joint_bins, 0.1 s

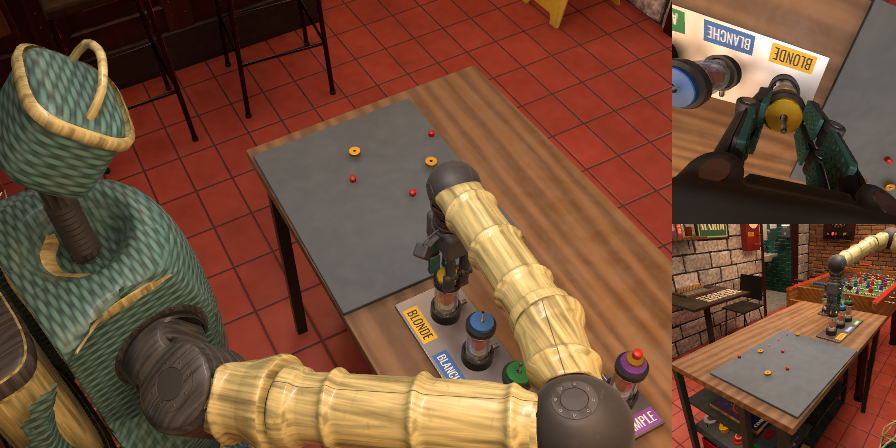R joints 120 56 62 127 -79 -78 80, 578 -220 990, 0 0 -100, 24 97 0, 39. Torso joints 625. Base. Camera -52 -791 2124, 37 54 -76, 77 -63 -7

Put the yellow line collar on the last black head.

128 128 128 128 128 128 128 128 128 128 128 128
